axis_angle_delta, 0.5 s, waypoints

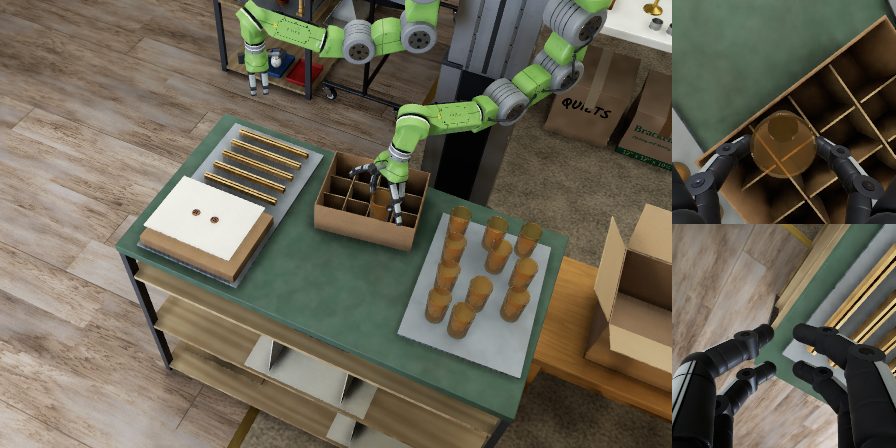R 268 -616 147, 0 0 -100, 81 59 0, 15, tips 19 -15 146, 18 15 147, -18 15 146, -18 -15 147. L 526 -112 159, 29 -17 -94, -50 -86 0, 126, tips 18 98 131, 18 -104 128, -18 -34 149, -18 34 149. Base. Camera 1588 208 1482, -56 -23 -79, -42 91 3

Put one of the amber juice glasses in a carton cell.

right position: 0.0 0.0 0.0; gripper: 1.5; thumb: 0.0 0.0 0.0; index: 0.0 0.0 0.0; middle: 0.0 0.1 0.0; ring: 0.0 0.0 0.0
left position: -0.1 0.0 -4.7; rotation: -0.63 -0.77 -0.05 0.2; thumb: 0.0 0.0 0.0; index: 0.0 0.0 0.0; middle: 0.0 1.5 -0.2; ring: 0.0 -1.5 -0.2
base: 0.0 0.0 0.0
